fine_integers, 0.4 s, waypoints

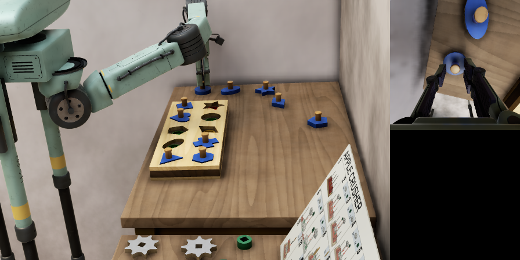R 495 548 52, 0 0 -100, 33 -94 0, 35. Base. Camera 830 -1421 751, -17 90 -41, 99 15 -8
49494,54827,5175,-30948,-5256,10,3519,0,0,0

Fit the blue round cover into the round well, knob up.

49534,54841,3942,-30946,-5243,6,2420,-19,-9,0
